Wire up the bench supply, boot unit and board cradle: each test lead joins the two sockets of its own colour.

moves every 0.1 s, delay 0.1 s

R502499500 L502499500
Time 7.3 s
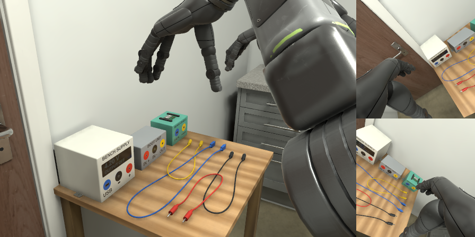C523 R551549454500600500414500551096t515488623i521606624m504606625r487607622l472604602e618517504 L505534374500600500586500449096t515512623i521394624m504394625r487393622l472396602e537528297

B501497495
B502489482
L502498503 B503478464
B504469449
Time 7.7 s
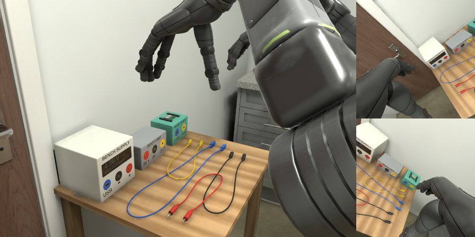C523 R554549458501600501416500554096t515488623i521606624m504606625r487607622l472604602e621517506 L505534380501600501584500447096t515512623i521394624m504394625r487393622l472396602e536529301

B505463438
B505460434
B505461436
B504467445
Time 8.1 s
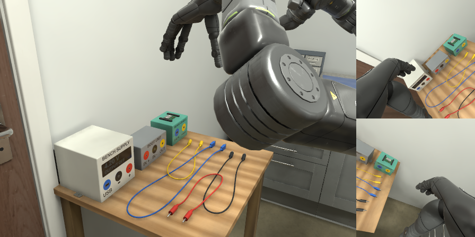C523 R576549489500600500427501568096t515488623i521606624m504606625r487607622l472604602e649518521 L514534421500600500573500432096t515512623i521394624m504394625r487393622l472396602e529528334

R500498496 B503475458
B502485475
hold
hold
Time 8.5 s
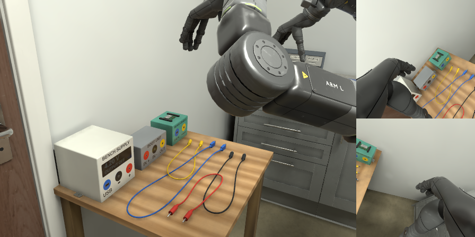C523 R592549503500600500435500576096t515488623i521606624m504606625r487607622l472604602e670517528 L523534443500600499565500424096t515512623i521394624m504394625r487393622l472396602e528528358

hold
hold
hold
hold
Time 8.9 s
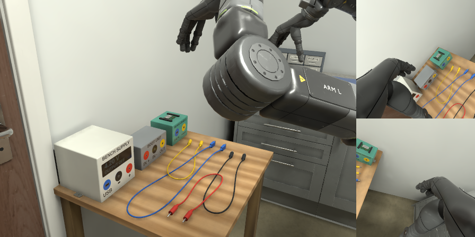C523 R590549502501600500434500575096t515488623i521606624m504606625r487607622l472604602e670517528 L521534441501600500566500425096t515512623i521394624m504394625r487393622l472396602e527528358

hold
hold
hold
hold
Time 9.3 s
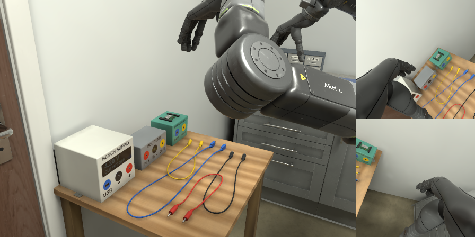C523 R590549502500600500434500575096t515488623i521606624m504606625r487607622l472604602e670517528 L522534441500600500566500425096t515512623i521394624m504394625r487393622l472396602e528528358

hold
Li499500500m500504500
Li498500500m500524497r500516501l500505502
Li496500500m501551480r500543492l502529507
Li495500500m502556456r502563465l506558492
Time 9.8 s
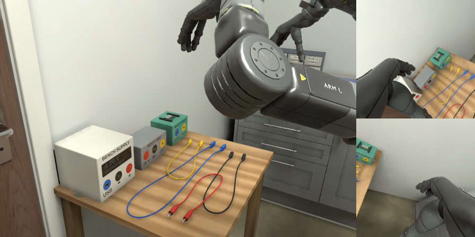C523 R590549502500600500434500575096t515488623i521606624m504606625r487607622l472604602e670517528 L522534441500600500566500425096t515512623i520394624m504400625r488396622l472397603e528528358

Lm502536456r503550448l507560464
Lm501514471r503524456l505536455
Ll501509465
Lm500501495l500500487
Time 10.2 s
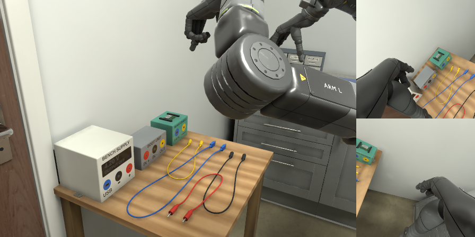C523 R590549502500600500434500575096t515488623i521606624m504606625r487607622l472604602e670517528 L521534441500600500566500425072t515512623i516396624m506455582r490459581l479460585e528528358

L502500500t500499500i500502500r500500496l500499494
L500510497t500493501i500507501
L499525494t500488502i500512501
L497539490t500486500
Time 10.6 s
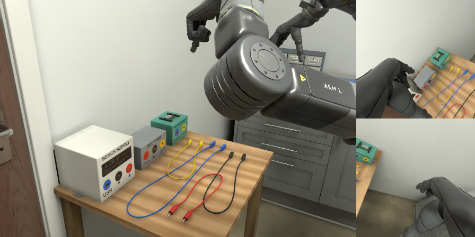C523 R590549502500600500434500575096t515488623i521606624m504606625r487607622l472604602e670517528 L521536441500600500566500425067t515510623i515401626m506456575r490460567l478461560e527530357

L495547488t500487495
L494554486500506500500t500489491i500506491
L495558485500513499500t500488484i499509486
L496553486501524499500t501490486i501511483
